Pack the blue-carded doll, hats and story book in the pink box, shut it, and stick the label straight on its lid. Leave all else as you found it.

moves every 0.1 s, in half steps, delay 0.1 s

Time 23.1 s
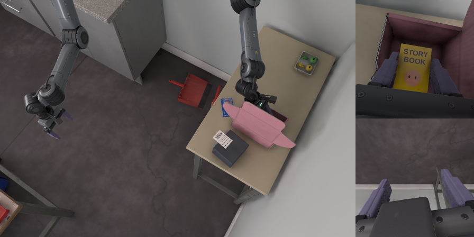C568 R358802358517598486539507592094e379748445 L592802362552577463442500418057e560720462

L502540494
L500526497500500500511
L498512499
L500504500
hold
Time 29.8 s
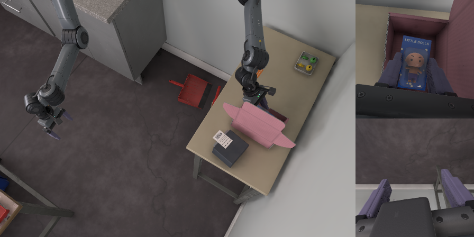C568 R358802357517597485539507592094e379748445 L588786366547581466441500419045e566714467

hold
hold
hold
L501528496
L502556491
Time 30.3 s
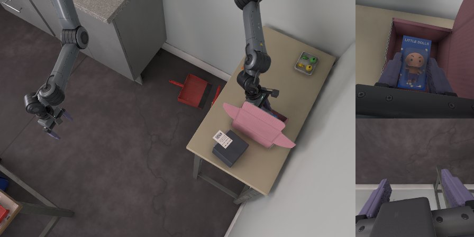C568 R358802358517597486539507592094e379748445 L589790365548581467443501418045e564715465

L503572487
L505576485
L503562490
L501538496497500500510
L501518498
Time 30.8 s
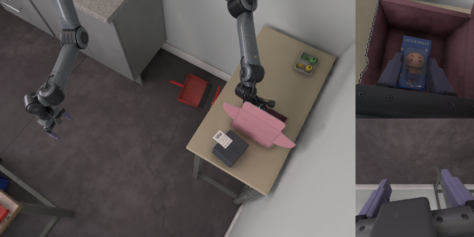C568 R358802357517598486539507592094e379748445 L589805362548581467443500418045e558721460

hold
hold
hold
hold
L496472507
L493442515501502498496
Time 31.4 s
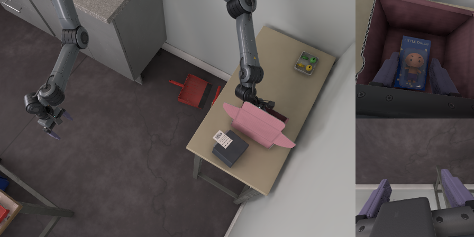C568 R358802358517598486539507592094e379748444 L589804363548581466443500418055e559720461

L492422522500504500500
L489418525500508500500
L485438521500530500500
L481466516500552500500
L479484516500560500496
